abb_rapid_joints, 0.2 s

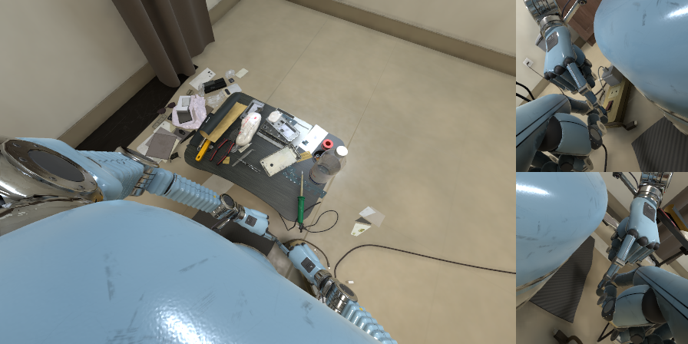R joints 22 47 -59 82 -21 7 25, 305 -125 126, 8 -10 -99, 29 96 -8, 0, tips 34 119 86, 32 167 127, 6 63 69, -9 58 62, -21 58 56. L joints 38 42 -75 80 -32 3 38, 325 45 124, 13 7 -99, -8 100 6, 0, tips 34 -119 86, 32 -166 127, 6 -62 69, -9 -58 63, -21 -58 57. Torso joints 14. Camera 277 29 925, 31 19 -93, 52 -86 0
T_ROB_R: MoveAbsJ [22.3,47.1,-59.2,81.7,-21.2,7.1,24.7], vmax, fine, tool0;
T_ROB_R: g_MoveTo 0.0;
T_ROB_R: Set_thumb [34.2,119.3,85.6];
T_ROB_R: Set_index [31.6,166.7,127.3];
T_ROB_R: Set_middle [6.0,62.6,69.2];
T_ROB_R: Set_ring [-9.2,58.0,62.3];
T_ROB_R: Set_little [-21.1,57.8,56.3];
T_ROB_L: MoveAbsJ [38.1,42.5,-75.5,79.8,-32.0,2.6,37.6], vmax, fine, tool0;
T_ROB_L: g_MoveTo 0.0;
T_ROB_L: Set_thumb [34.1,-119.1,85.8];
T_ROB_L: Set_index [32.0,-166.2,126.8];
T_ROB_L: Set_middle [5.9,-62.1,68.5];
T_ROB_L: Set_ring [-9.0,-58.3,62.7];
T_ROB_L: Set_little [-21.1,-58.1,56.8];
Set_torso [14.4];

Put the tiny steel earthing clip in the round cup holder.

T_ROB_R: MoveAbsJ [21.8,49.1,-59.5,85.8,-20.8,5.2,25.2], vmax, fine, tool0;
T_ROB_R: Set_thumb [34.0,119.1,86.2];
T_ROB_R: Set_index [32.5,171.7,124.1];
T_ROB_R: Set_middle [6.0,62.7,68.5];
T_ROB_R: Set_ring [-9.6,57.9,63.2];
T_ROB_R: Set_little [-20.4,57.9,56.0];
T_ROB_L: MoveAbsJ [38.7,44.5,-77.0,84.0,-31.5,0.6,38.0], vmax, fine, tool0;
T_ROB_L: Set_thumb [33.9,-118.5,85.1];
T_ROB_L: Set_index [32.7,-172.2,123.8];
T_ROB_L: Set_middle [5.9,-62.1,68.4];
T_ROB_L: Set_ring [-9.2,-58.5,62.3];
T_ROB_L: Set_little [-20.5,-58.0,56.9];
